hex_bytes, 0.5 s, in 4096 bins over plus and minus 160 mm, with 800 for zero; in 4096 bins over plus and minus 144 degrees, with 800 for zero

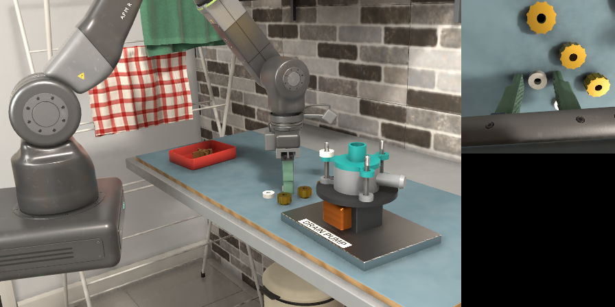R 98 382 1012, 0 100 0, -7 0 -100, 38. Camera 408, -2 29 96, 100 6 0

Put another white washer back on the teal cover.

7FF7FD7BE800800800FFF
